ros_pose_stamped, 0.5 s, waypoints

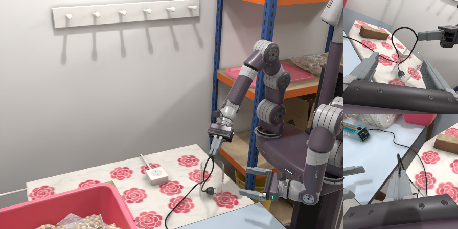R 447 -42 239, 63 52 -57, 63 -77 0, 3. L 386 103 186, 66 -75 -7, -69 -65 32, 94. Camera 1070 984 979, -36 -83 -43, -92 40 0
right_pose: {position: {x: 0.4473, y: -0.0423, z: 0.2394}, orientation: {x: -0.835, y: -0.297, z: -0.436, w: 0.157}}
right_gripper: {position: 0.0032}
left_pose: {position: {x: 0.3856, y: 0.1034, z: 0.1859}, orientation: {x: 0.708, y: -0.186, z: 0.567, w: 0.378}}
left_gripper: {position: 0.0940}

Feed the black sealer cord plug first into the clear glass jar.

right_pose: {position: {x: 0.4525, y: -0.0378, z: 0.2142}, orientation: {x: -0.834, y: -0.295, z: -0.439, w: 0.155}}
right_gripper: {position: 0.0000}
left_pose: {position: {x: 0.3858, y: 0.1029, z: 0.1862}, orientation: {x: 0.708, y: -0.186, z: 0.567, w: 0.378}}
